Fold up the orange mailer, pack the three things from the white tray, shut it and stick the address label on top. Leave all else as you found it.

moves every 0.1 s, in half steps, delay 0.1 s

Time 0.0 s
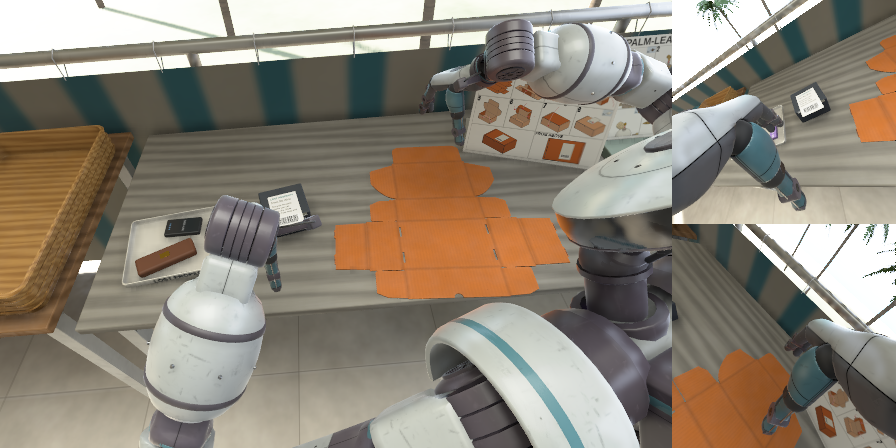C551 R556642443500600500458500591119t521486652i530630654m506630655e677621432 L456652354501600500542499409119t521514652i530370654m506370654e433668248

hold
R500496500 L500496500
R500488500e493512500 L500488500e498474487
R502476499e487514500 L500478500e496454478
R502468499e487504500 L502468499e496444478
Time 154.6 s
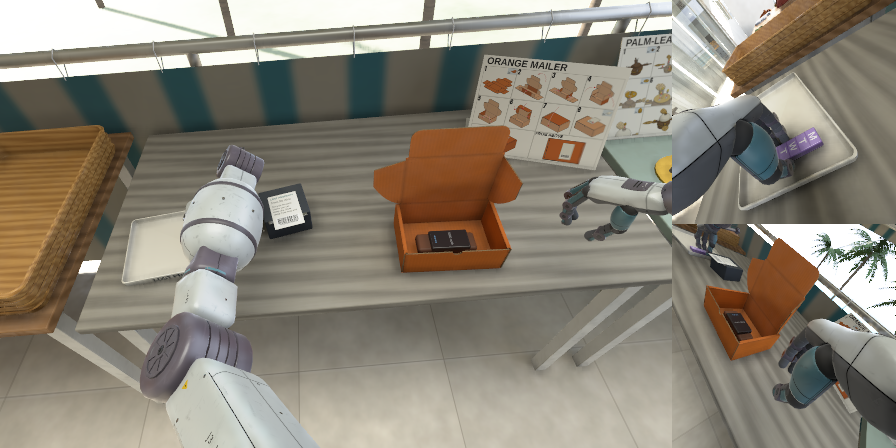C551 R622661376492599511440486579031t522532653i530584654m506583654e710641264 L411694402500600500597500523030t522466652i530416654m506415654e444628293

L504400499500502500500
L515412496500506500500e475474494
L528430494500512500500e474482485
L543450490499520498500
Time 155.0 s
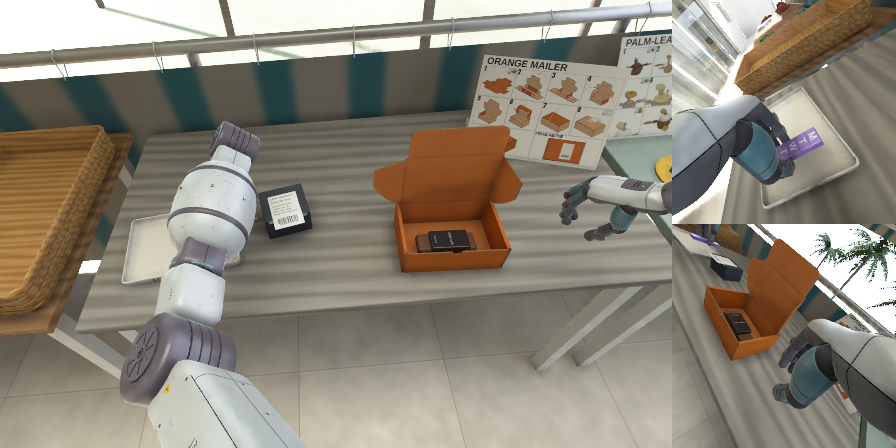C551 R622661376492599511440486579031t522532653i530584654m506583654e710641264 L412674402499600501598501520030t522466652i530417654m506415654e438623290

L559476486497526500500
L571486484497532500500
L578494481499534498500i499507499m500504499
L581496482499536498500e480508467
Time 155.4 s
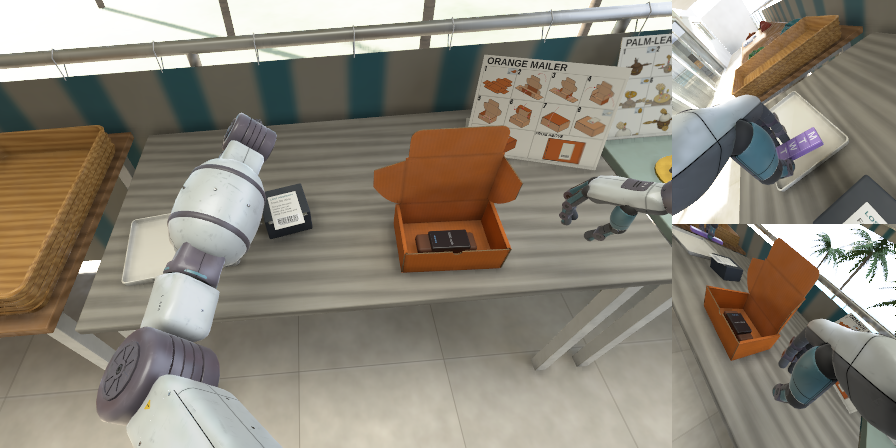C551 R622661376492599511440486579031t522532653i530584654m506583654e710641264 L426669398499600500600501499030t522466652i530417654m506415654e434625283

L582500483499536498500e483504470
L580498483499536498500e485504474
L581498482499536498500e488506477
L583500480499536498500e489506478
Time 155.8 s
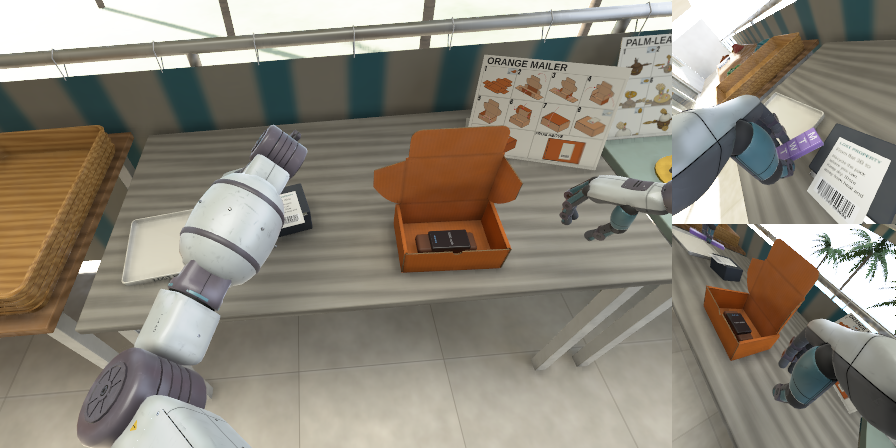C551 R622661376492599511440486579031t522532653i530584654m506583654e710641264 L444668394499600500596501472030t522466652i529417655m506416654e430626278

L582498483499536498500
L582498483499536498500
L582500483500536497500
L581498482500536497500
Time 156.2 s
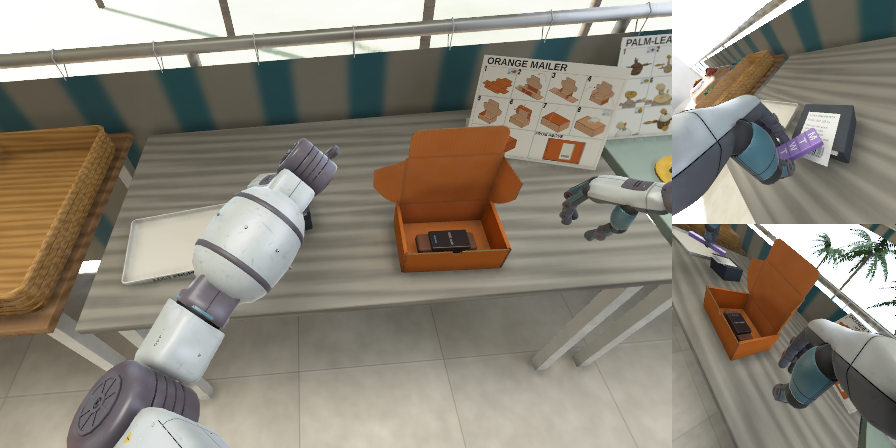C551 R622661376492599511440486579031t522532653i530584654m506583654e710641264 L462668390499600500585501447030t522466652i529417655m506416654e429628274

L581498482499536498500e494498492
L581498482499536498500e495496496
L580496483500536500500
L580498483500536500500
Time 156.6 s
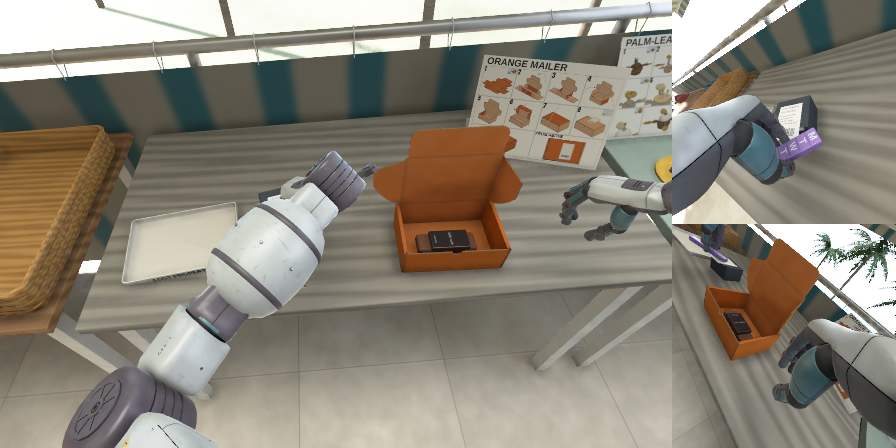C551 R622661376492599511440486579031t522532653i530584654m506583654e710641264 L480667386499600500567501426030t522466652i529417655m506416654e429628273

L581500484499536498500
L582500486499534498500
L584500489499532498500e514504515
L591500494499528498500e521506524
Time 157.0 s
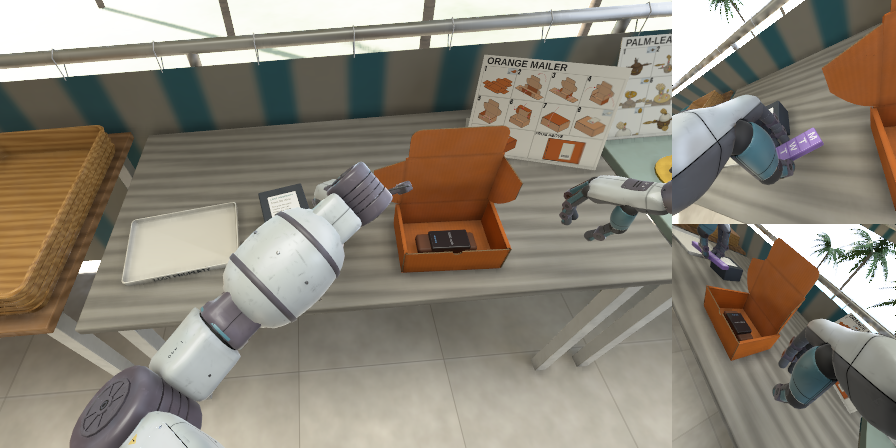C551 R622661376492599511440487579031t522532653i530584654m506583654e710641264 L497667382499600500545501411030t522466652i529417655m506416654e431629275

L593500500500524497500e531514532
L595504506500522497500e540520537
L596504511500520500500e547520542
L598504511500518500500e554518545
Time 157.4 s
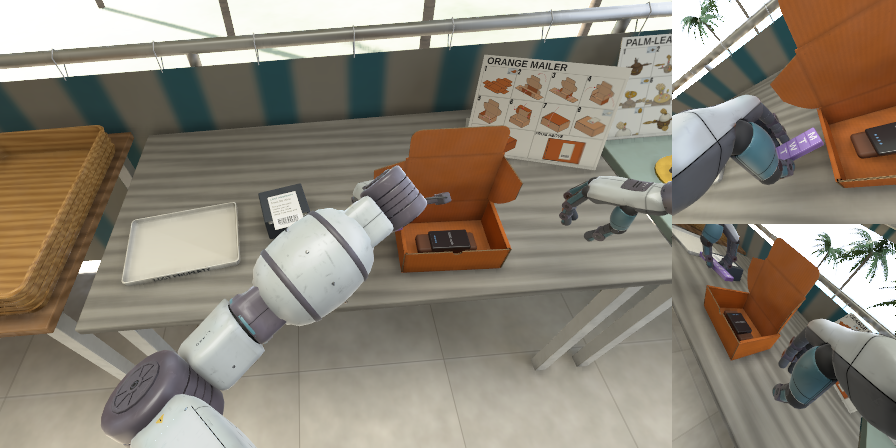C551 R622661376492599511440487579031t522532653i530584654m506583654e710641264 L518667383500600500528500404030t522466652i529417655m506416654e440633283

L600506510499516498500e556518545
L600504513499516498500t500490498i500507498e558516544
L598506511500518500500e558514541
L600502513502518499500e558512541
